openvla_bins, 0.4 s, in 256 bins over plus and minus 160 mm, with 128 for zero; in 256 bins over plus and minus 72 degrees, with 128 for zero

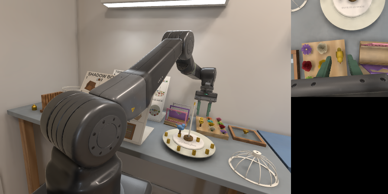R 318 92 810, -18 98 -5, -95 -16 28, 40. Base. Camera 1162, 9 -96 -25

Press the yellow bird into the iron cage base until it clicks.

124 153 130 128 127 128 93 128 128 128
